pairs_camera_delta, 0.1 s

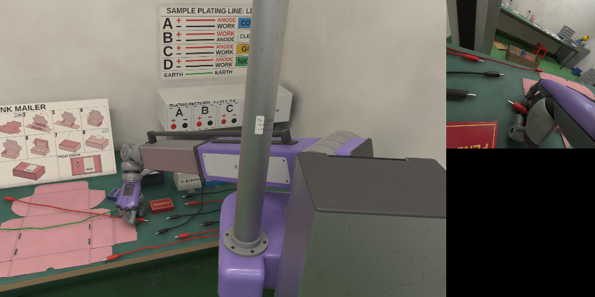R -282 244 1268, 12 87 47, -16 48 -86, 5, tips 18 30 104, 18 65 105, 7 36 87, -9 32 78, -18 32 70. Base. Camera 819, 5 -88 -47

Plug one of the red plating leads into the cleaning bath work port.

position x=+0 y=+1 z=+1 rotation rx=+0.1 ry=+0.0 rz=+0.0 grip=-1 index index_x=+0 index_y=+0 index_z=+0 middle middle_x=-1 middle_y=+0 middle_z=+0 ring ring_x=+0 ring_y=+0 ring_z=-1 little little_x=+1 little_y=+1 little_z=+1 | base forward=+0 left=+0 turn_left=+0.0
